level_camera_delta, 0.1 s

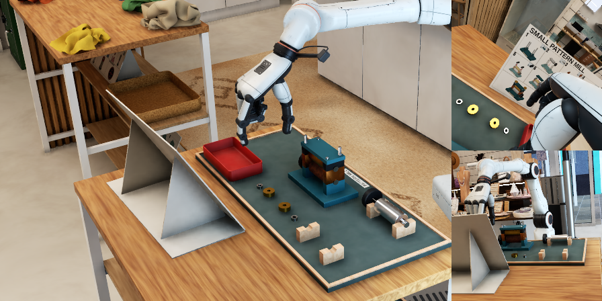R 32 827 1668, 0 100 -1, -90 -1 -43, 66, tips 21 4 177, 21 122 178, 9 62 105, -14 57 93, -30 56 85. Camera 994, -4 46 89, 100 8 0

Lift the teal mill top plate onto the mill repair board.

R544477492500500499484t500512500i500488500m499500499r500500500l500500500
